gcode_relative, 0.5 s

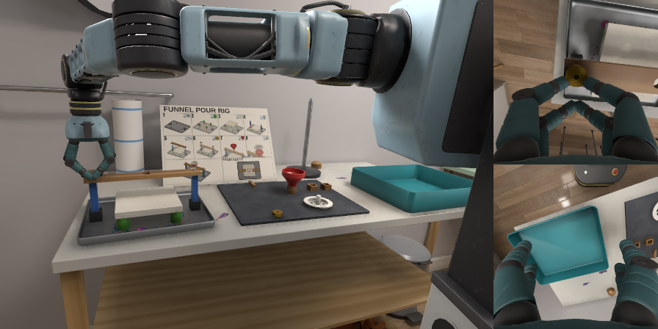R 441 -208 289, 0 0 -100, 0 100 0, 112, tips 19 -66 131, 19 66 131, -19 66 131, -19 -66 131. L 233 714 131, 0 0 -100, 46 -89 0, 15, tips 18 16 129, 19 -15 129, -19 -5 126, -19 5 126. Base. Camera -389 389 338, 96 -4 -26, -3 -100 6

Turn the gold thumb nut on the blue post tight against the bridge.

T2 G91 G1 X-2.0 Y4.4 Z0.0 A-0.1 B0.2 C-15.4 S0.4
